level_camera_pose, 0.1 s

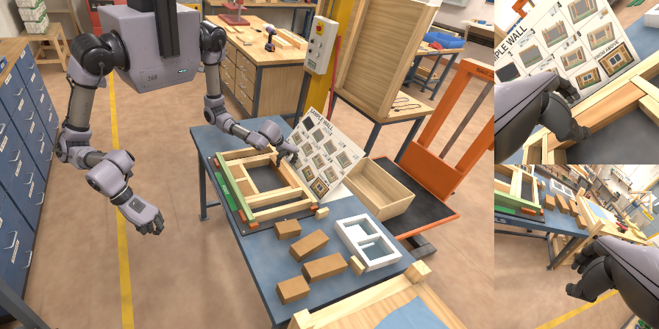R -254 733 542, 0 100 0, 96 0 -30, 29, tips 15 25 124, 22 69 126, 5 68 125, -11 40 66, -27 38 60. L 245 804 999, 1 100 0, -92 1 -38, 59, tips 15 -10 125, 24 -84 126, 5 -84 126, -11 -40 66, -27 -38 59. Base. Camera 894, 5 64 77, 100 -8 0
R436683386500600500596500470029t500500500i500500500m500500500r500500500l500500500 L561701500501600500408501462059t500500500i500500500m500500500r500500500l500500500 B500500500

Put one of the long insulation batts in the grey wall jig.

Ri500501500 L561701500501600500408501462063t500502500i501498500m500498500
